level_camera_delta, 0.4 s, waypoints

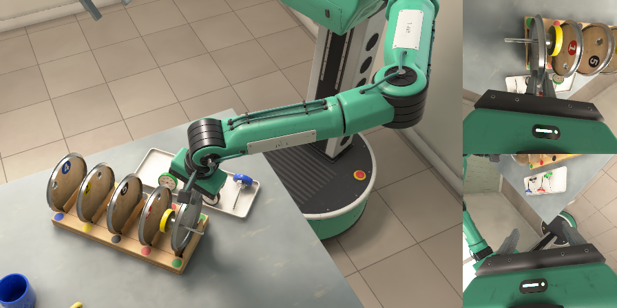R -269 694 1001, 51 81 -30, -79 57 23, 91. L -80 932 643, -20 98 8, -85 -22 48, 11. Camera 1095, 1 77 63, 100 -1 0

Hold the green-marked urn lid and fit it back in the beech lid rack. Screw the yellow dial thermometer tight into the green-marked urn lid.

R500500500 L500510500500500500489
